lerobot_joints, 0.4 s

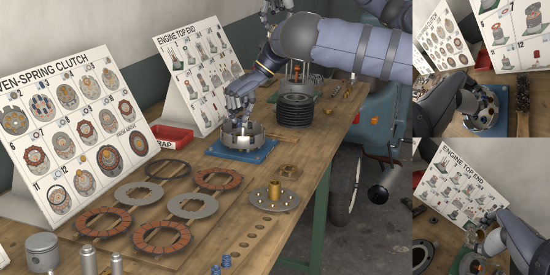R joints 86 57 -55 96 69 -91 32, 585 -332 264, 0 0 -100, 100 -1 0, 38, tips 15 19 124, 24 72 125, 6 73 125, -10 43 56, -22 42 51. L joints 99 4 -107 81 66 -87 111, 597 -12 73, 0 0 -100, -85 -52 0, 3, tips 17 -34 124, 16 -59 125, 6 -45 63, -10 -43 56, -22 -42 51. Torso joints 636. Base. Camera 221 1205 532, 33 -87 -37, -93 -36 0
{"right_j1.pos": 86.4, "right_j2.pos": 57.3, "right_j3.pos": -55.2, "right_j4.pos": 96.1, "right_j5.pos": 69.3, "right_j6.pos": -91.4, "right_j7.pos": 32.3, "right_grip.pos": 40, "right_thumb_x.pos": 14.6, "right_thumb_y.pos": 19.1, "right_thumb_z.pos": 124.4, "right_index_x.pos": 23.8, "right_index_y.pos": 71.7, "right_index_z.pos": 125.3, "right_middle_x.pos": 5.7, "right_middle_y.pos": 73.1, "right_middle_z.pos": 124.8, "right_ring_x.pos": -10.3, "right_ring_y.pos": 42.9, "right_ring_z.pos": 55.9, "right_little_x.pos": -22.0, "right_little_y.pos": 42.0, "right_little_z.pos": 50.9, "left_j1.pos": 99.1, "left_j2.pos": 4.3, "left_j3.pos": -107.3, "left_j4.pos": 81.0, "left_j5.pos": 66.5, "left_j6.pos": -87.0, "left_j7.pos": 111.0, "left_grip.pos": 3, "left_thumb_x.pos": 16.7, "left_thumb_y.pos": -33.5, "left_thumb_z.pos": 124.2, "left_index_x.pos": 15.7, "left_index_y.pos": -58.6, "left_index_z.pos": 125.2, "left_middle_x.pos": 6.4, "left_middle_y.pos": -45.0, "left_middle_z.pos": 63.1, "left_ring_x.pos": -9.9, "left_ring_y.pos": -43.1, "left_ring_z.pos": 56.1, "left_little_x.pos": -21.8, "left_little_y.pos": -41.6, "left_little_z.pos": 51.2, "t1.pos": 636.3, "forward.pos": 0.0, "left.pos": 0.0, "turn_left.pos": 0.0}

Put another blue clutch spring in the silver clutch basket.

{"right_j1.pos": 86.5, "right_j2.pos": 57.3, "right_j3.pos": -55.2, "right_j4.pos": 96.1, "right_j5.pos": 69.3, "right_j6.pos": -91.6, "right_j7.pos": 32.3, "right_grip.pos": 25, "right_thumb_x.pos": 17.7, "right_thumb_y.pos": 48.0, "right_thumb_z.pos": 116.4, "right_index_x.pos": 22.0, "right_index_y.pos": 58.4, "right_index_z.pos": 122.0, "right_middle_x.pos": 5.8, "right_middle_y.pos": 59.5, "right_middle_z.pos": 120.2, "right_ring_x.pos": -10.6, "right_ring_y.pos": 42.4, "right_ring_z.pos": 55.6, "right_little_x.pos": -21.3, "right_little_y.pos": 41.2, "right_little_z.pos": 51.7, "left_j1.pos": 96.9, "left_j2.pos": 4.0, "left_j3.pos": -108.2, "left_j4.pos": 80.3, "left_j5.pos": 64.6, "left_j6.pos": -85.8, "left_j7.pos": 111.9, "left_grip.pos": 0, "left_thumb_x.pos": 17.5, "left_thumb_y.pos": -45.0, "left_thumb_z.pos": 120.9, "left_index_x.pos": 17.9, "left_index_y.pos": -47.7, "left_index_z.pos": 121.8, "left_middle_x.pos": 6.3, "left_middle_y.pos": -45.0, "left_middle_z.pos": 63.0, "left_ring_x.pos": -10.1, "left_ring_y.pos": -42.6, "left_ring_z.pos": 55.7, "left_little_x.pos": -21.5, "left_little_y.pos": -41.6, "left_little_z.pos": 51.2, "t1.pos": 636.4, "forward.pos": 0.0, "left.pos": 0.0, "turn_left.pos": 0.0}
